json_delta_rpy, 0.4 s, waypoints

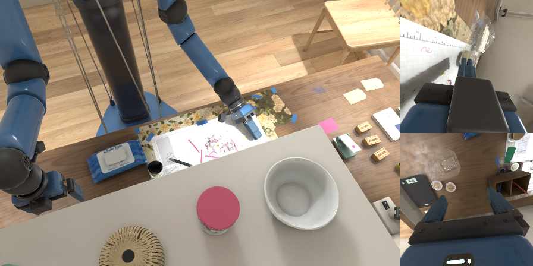R 591 -236 291, 0 3 -100, 3 100 3, 94. L 480 411 41, 85 30 -43, 43 9 90, 2. Camera 890 5 1016, -44 18 -88, 34 94 2

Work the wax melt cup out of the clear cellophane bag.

{"right": {"position": {"x": -0.3, "y": 4.2, "z": 0.4}, "rotation": {"roll": 1.9, "pitch": 0.0, "yaw": -2.3}}, "left": {"position": {"x": 6.0, "y": 2.1, "z": 17.7}, "rotation": {"roll": 1.5, "pitch": 4.5, "yaw": -4.2}, "grip": 0.00}}
